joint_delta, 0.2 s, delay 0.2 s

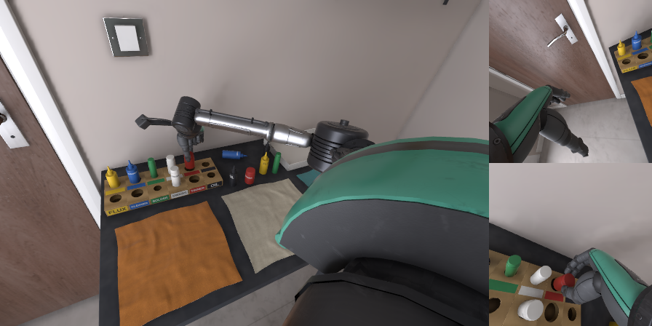R joints 56 61 -54 93 36 -76 70, 574 -405 87, 1 -2 -100, 77 -63 2, 23, tips 15 28 125, 23 64 125, 6 66 126, -10 43 56, -22 42 51. L joints 73 39 -65 124 43 -98 71, 461 64 192, 0 0 -100, -100 0 0, 96, tips 15 12 123, 21 -106 124, 4 -106 125, -13 -107 122, -28 -104 102. Torso joints 259. Base. Head -50 35. Camera 104 -68 523, 45 -63 -63, -76 -64 8

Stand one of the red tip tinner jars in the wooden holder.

R503492501485509502491486t500511498i499495499m500493497r500500500l501499500
